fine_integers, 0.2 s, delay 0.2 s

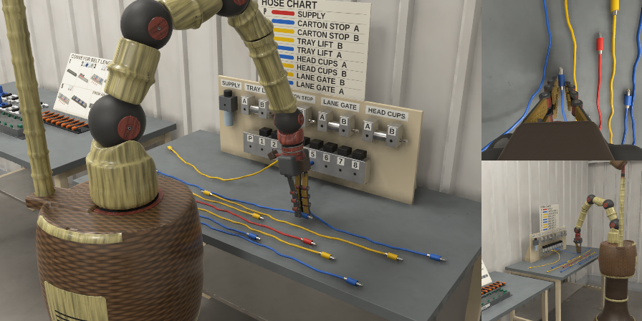R 471 -307 41, -5 -17 -98, -95 31 0, 14. Base. Camera -930 -726 805, 85 37 -38, 39 -92 -2
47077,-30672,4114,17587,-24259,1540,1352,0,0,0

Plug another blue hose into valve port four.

49791,-27780,7558,21036,-21457,1837,0,-6,-3,-1
